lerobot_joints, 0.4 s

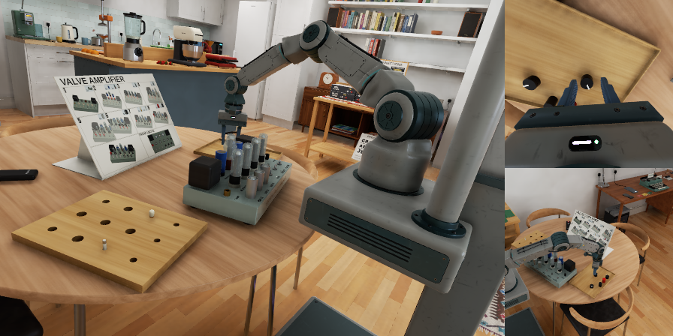R joints 25 63 26 69 -29 54 -129, 691 -120 777, 0 0 -100, 71 70 0, 44. Torso joints 484. Base. Camera -99 772 1128, 56 -75 -35, -77 -63 13
{"j1.pos": 24.8, "j2.pos": 62.8, "j3.pos": 26.3, "j4.pos": 69.3, "j5.pos": -29.0, "j6.pos": 54.5, "j7.pos": -128.7, "grip.pos": 40, "t1.pos": 484.4, "forward.pos": 0.0, "left.pos": 0.0, "turn_left.pos": 0.0}

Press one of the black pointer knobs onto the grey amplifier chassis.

{"j1.pos": 25.1, "j2.pos": 63.7, "j3.pos": 26.2, "j4.pos": 68.5, "j5.pos": -29.1, "j6.pos": 54.3, "j7.pos": -129.3, "grip.pos": 40, "t1.pos": 484.3, "forward.pos": 0.1, "left.pos": 0.0, "turn_left.pos": 0.0}
